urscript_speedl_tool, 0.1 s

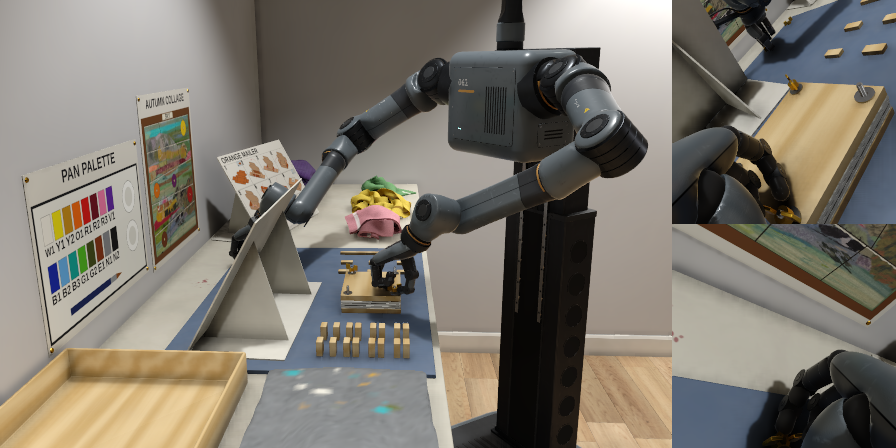R -254 548 1660, -1 100 0, -80 -1 60, 2, tips 17 32 108, 25 56 110, 6 44 75, -13 40 66. L 112 504 1312, 0 100 -1, 86 -1 -52, 10, tips 17 -28 107, 26 -65 109, 6 -44 73, -13 -40 65. Base. Camera 557, -1 26 97, 100 2 0

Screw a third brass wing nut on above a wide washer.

speedl(in_tool([0.000, 0.000, 0.000, 0.00, 0.00, 0.00]), a=5) # right
rq_move(255) # right
set_thumb([0.000, 0.000, 0.000]) # right
set_index([0.000, -0.018, -0.007]) # right
set_middle([0.000, 0.000, 0.000]) # right
set_ring([0.000, 0.000, 0.000]) # right
speedl(in_tool([0.000, 0.002, -0.029, 0.00, 0.00, 0.00]), a=5) # left
rq_move(226) # left
set_thumb([0.000, 0.000, 0.000]) # left
set_index([0.000, 0.000, 0.000]) # left
set_middle([0.000, 0.000, 0.000]) # left
set_ring([0.000, 0.000, 0.000]) # left
set_base([0.000, 0.000, 0.00])
